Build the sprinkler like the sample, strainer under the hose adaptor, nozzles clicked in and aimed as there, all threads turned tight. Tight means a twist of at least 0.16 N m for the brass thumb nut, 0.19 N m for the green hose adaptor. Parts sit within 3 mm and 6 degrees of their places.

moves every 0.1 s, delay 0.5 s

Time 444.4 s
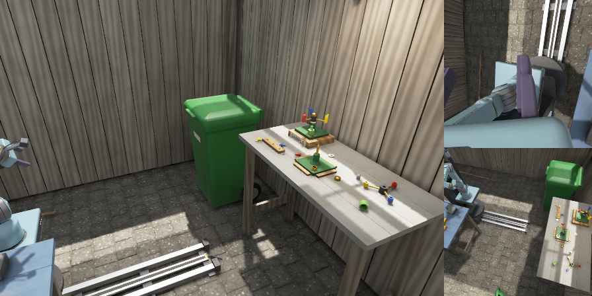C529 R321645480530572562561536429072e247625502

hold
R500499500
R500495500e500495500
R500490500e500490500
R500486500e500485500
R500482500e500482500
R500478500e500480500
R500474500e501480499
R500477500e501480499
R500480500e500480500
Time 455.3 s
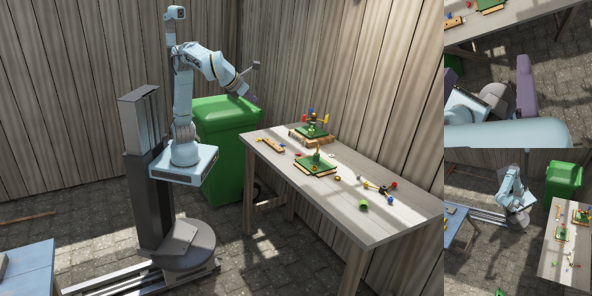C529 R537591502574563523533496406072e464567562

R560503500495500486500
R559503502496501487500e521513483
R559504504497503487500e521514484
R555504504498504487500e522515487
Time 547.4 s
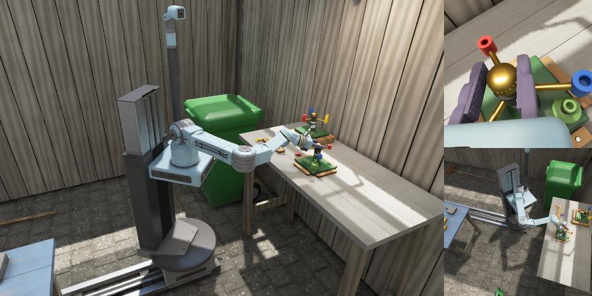C529 R629679576596526493493500400034e524664519

R518500497
R512500502
R504500506
R493500507
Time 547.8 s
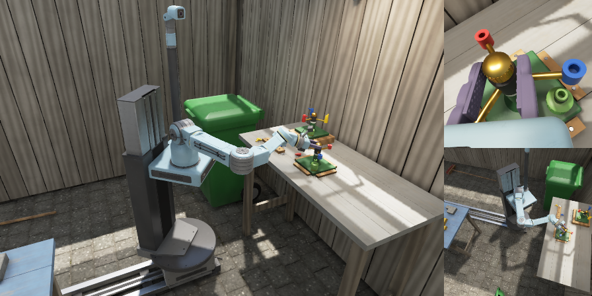C529 R628679575596526494494500400035e524664519

R485500505
R482500503
R482499502
R488499497
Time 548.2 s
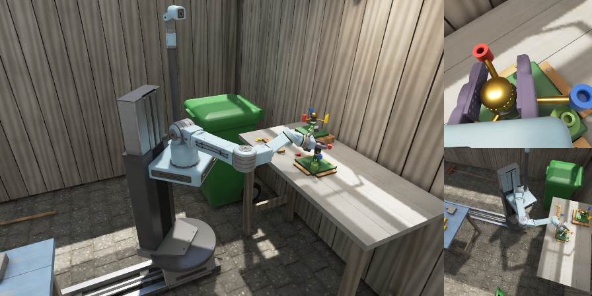C529 R634679575596526493493500400034e527664522

R496500493
R507500493
R515500496
R519500496
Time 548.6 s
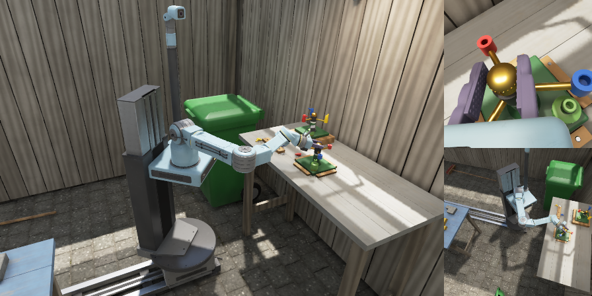C529 R629679576596526493493500400034e525664519

R518501497
R512501502
R504500506e506505506
R494500507e500506500
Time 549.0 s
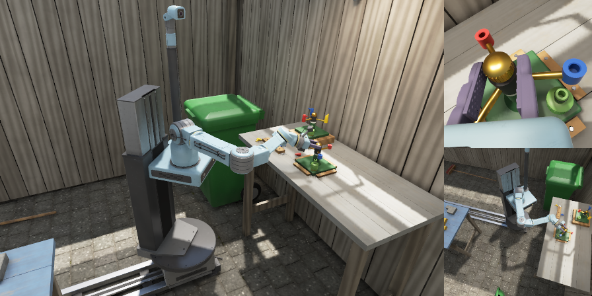C529 R628679575596526494494500400034e524663519

R486500504e496502495
R481500503
R482500502
R491500500
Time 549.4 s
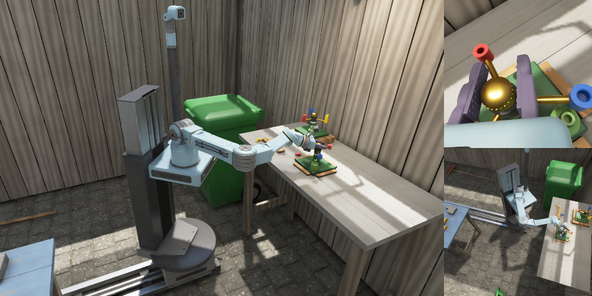C529 R634679575596526493493500400034e527664522

R501499498
R503499497
R502500498
hold
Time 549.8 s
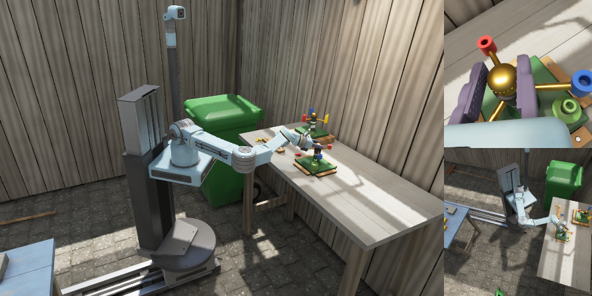C529 R629679576596526493493500400034e525665519

R500500500
hold
R497500497
R496500495
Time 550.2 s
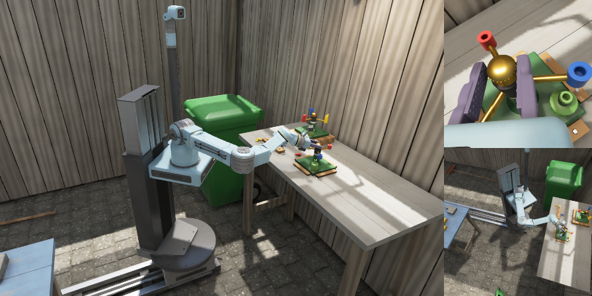C529 R628679575596526493493500400034e524664518

R503500495
R513500497
R518500496
R518500497
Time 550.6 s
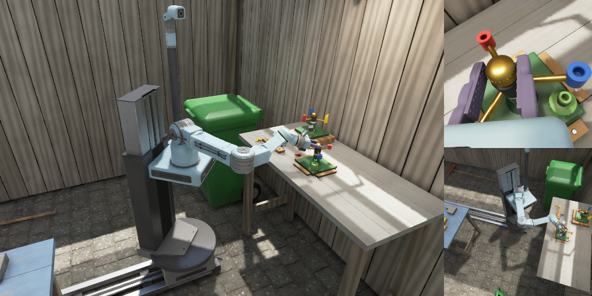C529 R628679575596526493493500400034e524664518

R512500502
R504501506
R494501507
R486500505
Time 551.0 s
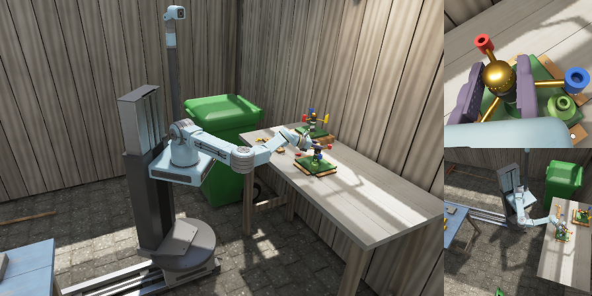C529 R631679574596526494494500400035e525664519

R482500503
R481500502e492506492
R488500497e492507492
R497500493e494501494
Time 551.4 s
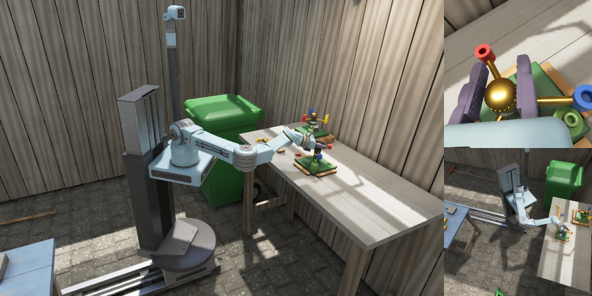C529 R633679576596526493493499400034e527664521

R507500493
R514500496
R519500496
R518500497
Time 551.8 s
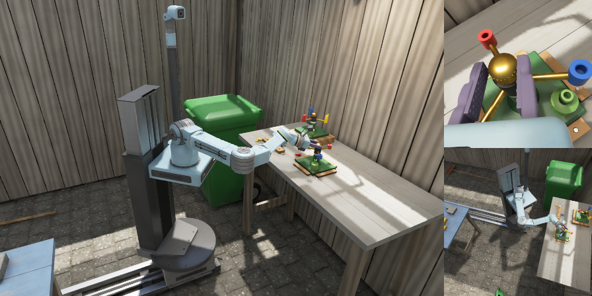C529 R627679576596526493493500400034e524665518

R513500502
R504500506
R493499507
R485499504
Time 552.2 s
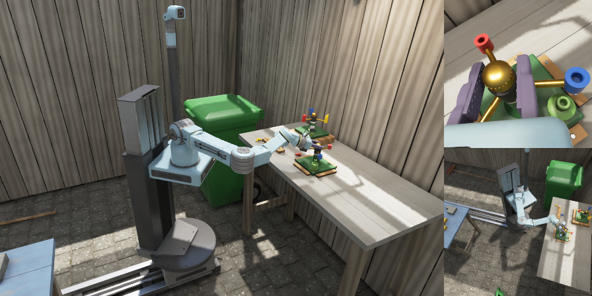C529 R631679574596526494494500400035e525664519

R482499503
R482500502
R488500497
R496500493
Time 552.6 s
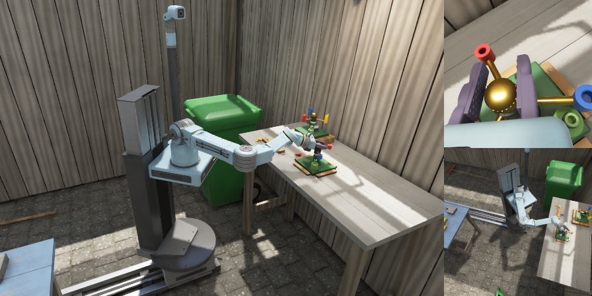C529 R633679576596526493493500400034e527664521

R507500493
R515500496
R520500496
R519500497
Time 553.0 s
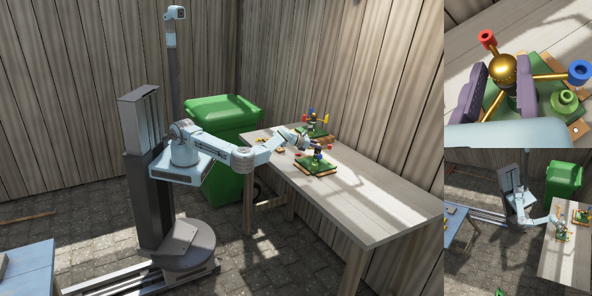C529 R626679576596526493493500400034e524664518

R512500502
R504501506
R493501507e501506500
R485500504
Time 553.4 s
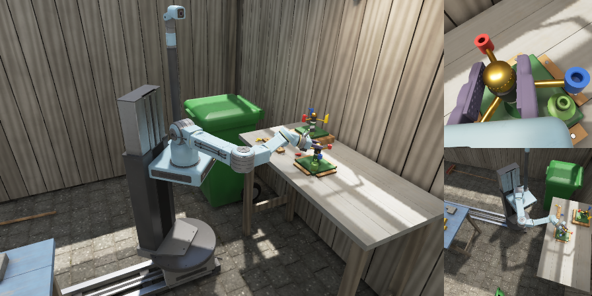C529 R631679574596526494494500400035e525663519

R482500503
R482499502
R488499497
R496499493
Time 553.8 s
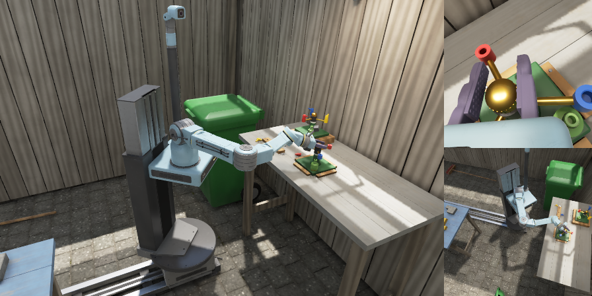C529 R633679576596526493493500400034e527664521

R507500493
R515500496
R519500496
R519500497
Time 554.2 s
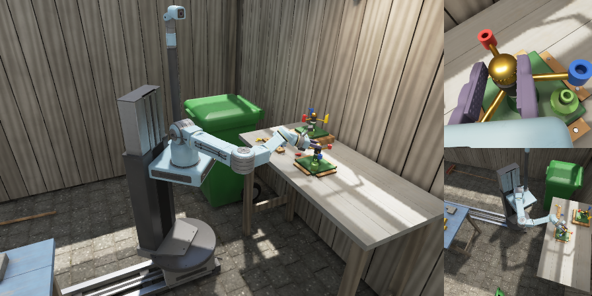C529 R627679576596526493493500400034e524665518

R512501502
R504501506
R494500507
R486500504
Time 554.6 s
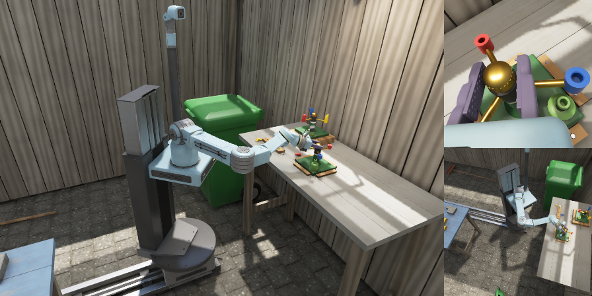C529 R631679574596526494494500400035e525664519

R481500503
R481500502
R488500497e493505492
R497500493e495504494
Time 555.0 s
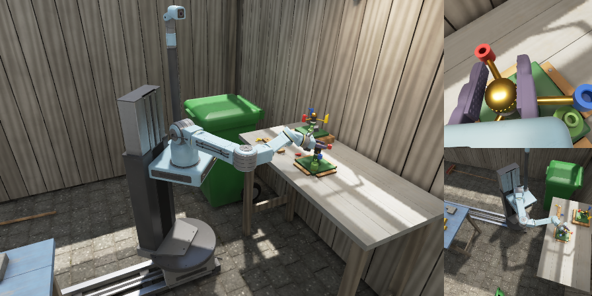C529 R633679576596526493493500400034e527664521

R507500493
R515499496500500499500
R519500496
R518500497
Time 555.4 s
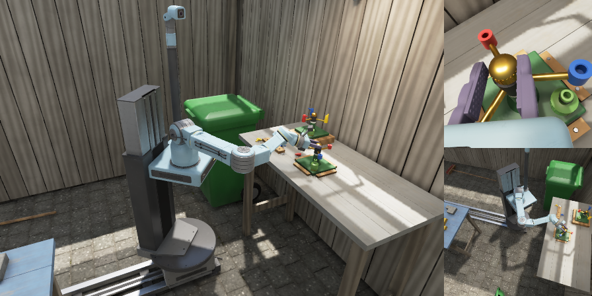C529 R626679576596526493493500400034e524665518

R512500502
R505500506
R494500506
R485500504
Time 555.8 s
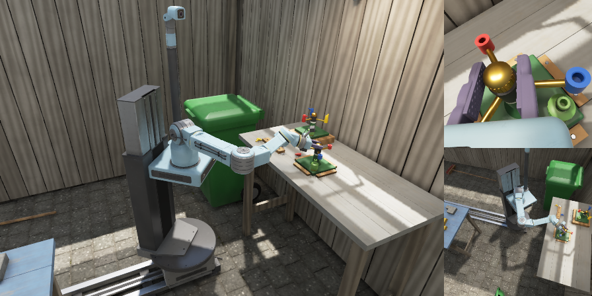C529 R631679574596526494494500400035e525665519

R481499503
R482499502
R488500497
R496500492
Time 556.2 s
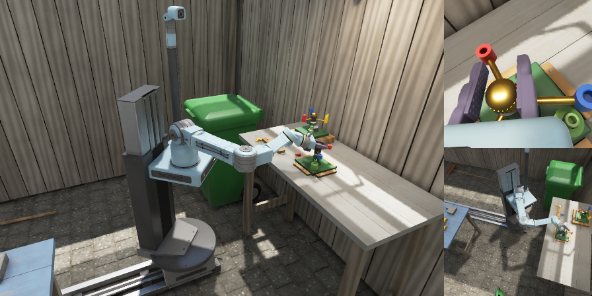C529 R633679576596525493493500400034e527665521

R507500492
R515500496
R520500496
R519501497
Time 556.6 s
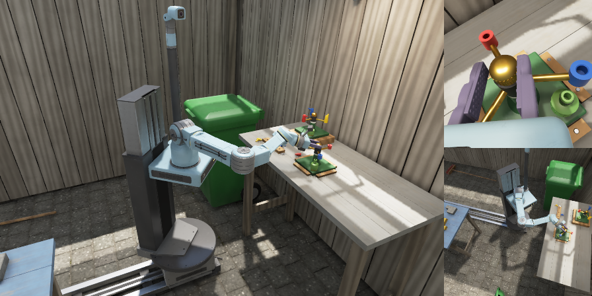C529 R626679576597525494493500400034e524665518

R513501502
R505501506
R494500507e502503501
R485500504e496503495
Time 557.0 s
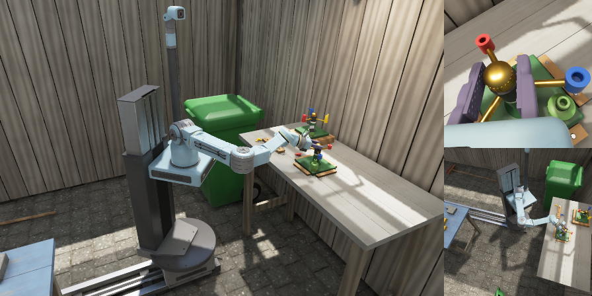C529 R631679574597526494494500400035e525664519

R481500502e493503492
R482499502e493503493
R491499499
R501500497
